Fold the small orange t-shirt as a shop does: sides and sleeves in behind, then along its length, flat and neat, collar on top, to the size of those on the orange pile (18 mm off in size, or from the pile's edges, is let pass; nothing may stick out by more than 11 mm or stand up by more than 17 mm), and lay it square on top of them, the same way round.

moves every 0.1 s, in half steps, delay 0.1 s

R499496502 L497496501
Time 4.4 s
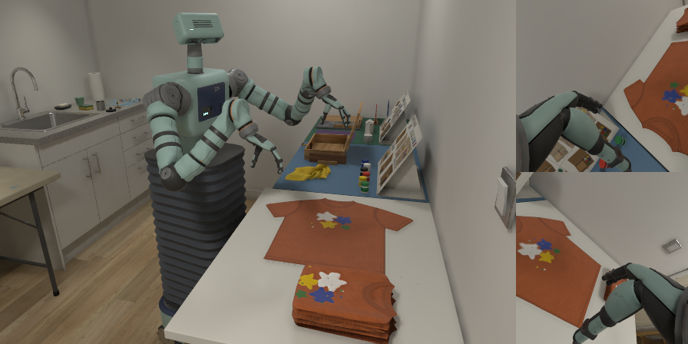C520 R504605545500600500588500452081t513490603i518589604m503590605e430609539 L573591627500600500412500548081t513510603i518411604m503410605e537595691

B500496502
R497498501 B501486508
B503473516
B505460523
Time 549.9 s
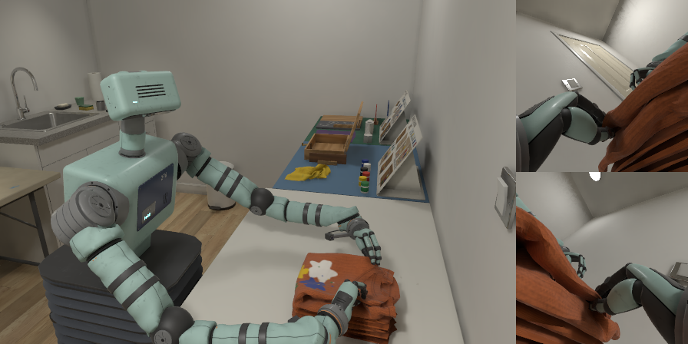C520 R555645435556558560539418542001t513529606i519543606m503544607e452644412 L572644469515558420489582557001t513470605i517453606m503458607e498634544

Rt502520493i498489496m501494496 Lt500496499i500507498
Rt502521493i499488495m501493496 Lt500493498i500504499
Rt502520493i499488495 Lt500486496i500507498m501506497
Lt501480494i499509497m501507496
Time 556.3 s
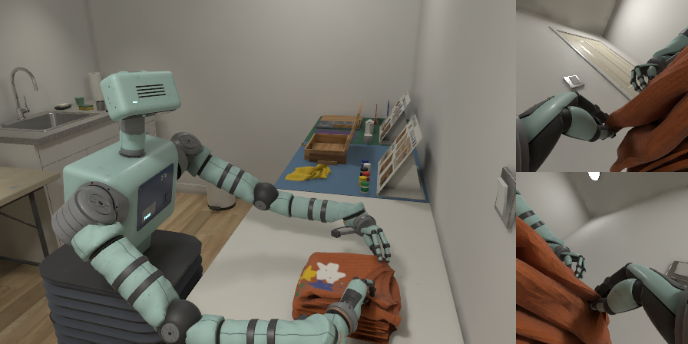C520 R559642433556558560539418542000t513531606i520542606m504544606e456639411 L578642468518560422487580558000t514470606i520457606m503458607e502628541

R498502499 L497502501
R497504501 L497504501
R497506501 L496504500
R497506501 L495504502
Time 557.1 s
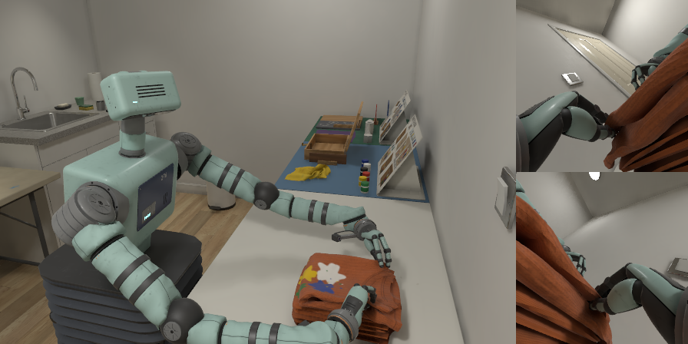C520 R559646432556557560539418542000t513531606i520542606m504544606e457639412 L578645467518560422487580559000t514470606i520457606m503458607e502626539

hold
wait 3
R495496502 L494494504
hold
hold
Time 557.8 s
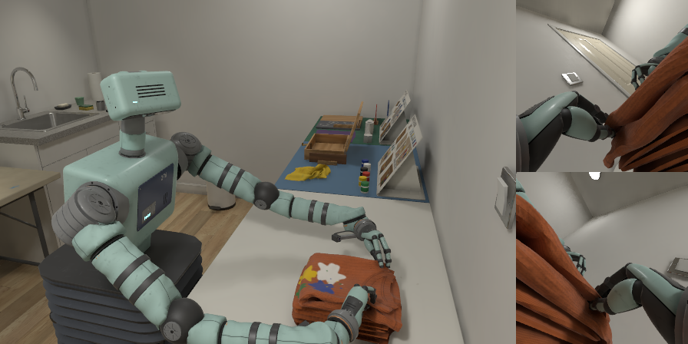C520 R559646432556558560540418542000t513531606i520542606m504544606e457639412 L578645468518560422487580559000t514470606i520457606m503458607e502626539

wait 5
R497494501t501517494i497492497m500495497 Lt500483494i497508496m501506496
R497492501t500503498i498503500m499505499 L495494502t500496497i497497499m500494498
R497492501t500490499i500515500m499517500 L495492502t499510499i499486500m501485499
R497492501t500486499i500518500m500513499 L495492502t499515499i499486500m501483499
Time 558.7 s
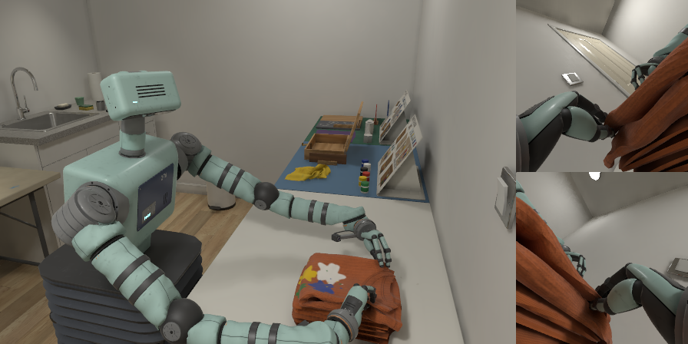C520 R559646432556558560539418542001t512531606i518543606m504546606e457639412 L578645468518560422487580559001t513469606i519455606m503456607e502627540

R497492501t501485499i499518498m500513499 L495492502t499515499i499484499m501486499
Rt500492500i499510499m500506500 L495492502t500508499i499491499
R496492500t500497500i499503500m500503500 L495492502t500503500i499496500m500497500
L495492502
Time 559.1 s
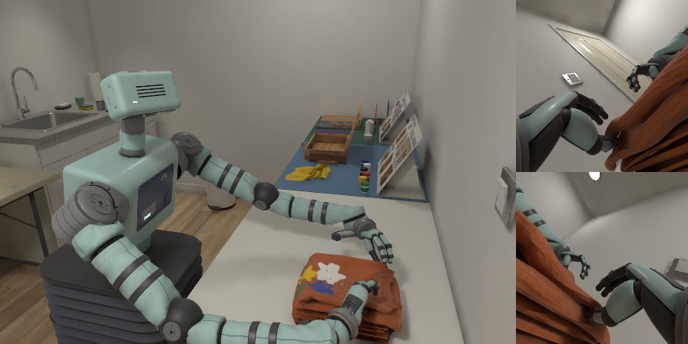C520 R559645432556558560539418542033t513517604i518562605m503562605e457639412 L578644468518560422487580559032t512483604i518438605m504439605e502627540

R496494503 L495492502
R496492503 L495492502
hold
R497496501
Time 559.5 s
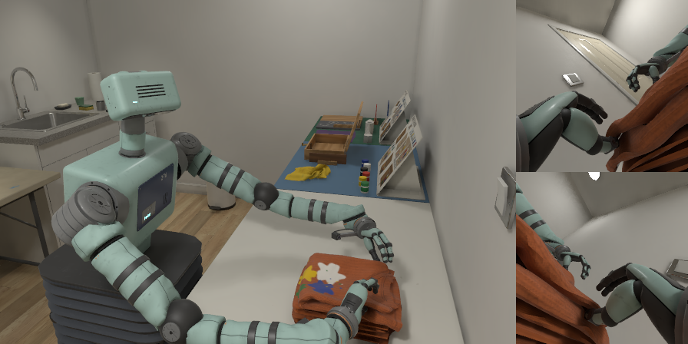C520 R559644432556558560540418542033t513516605i517562606m503562605e457639412 L578643468518560422487580559033t512484605i517438605m504438605e502627540

hold
hold
R489492490 L495492515
R482488478 L494488528
R478488476498502504500 L493486534502498501500
